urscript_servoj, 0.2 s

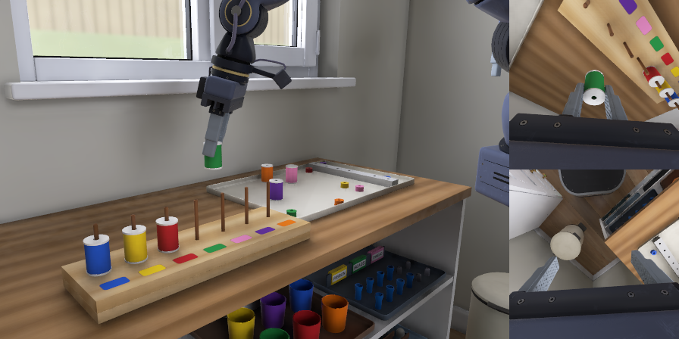R joints -45 27 -9 101 -13 64 43, 377 -10 292, 0 0 -100, 0 100 0, 110. L joints 67 20 -9 95 -4 31 4, 185 683 162, 6 25 -97, -97 24 0, 30. Torso joints 542. Base. Camera -527 665 289, 97 -8 -23, -8 -100 0
servoj([-0.7773, 0.4777, -0.1632, 1.7713, -0.2300, 1.1185, 0.7483]) # right
rq_move(0) # right
servoj([1.1752, 0.3466, -0.1501, 1.6565, -0.0761, 0.5415, 0.0649]) # left
rq_move(186) # left
set_torso([0.542])
set_base([0.000, 0.000, 0.0000])

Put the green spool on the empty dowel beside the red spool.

servoj([1.2746, 0.3149, -0.1575, 1.6386, -0.0080, 0.5840, 0.0035]) # left
rq_move(195) # left
set_base([0.000, 0.000, 0.0002])
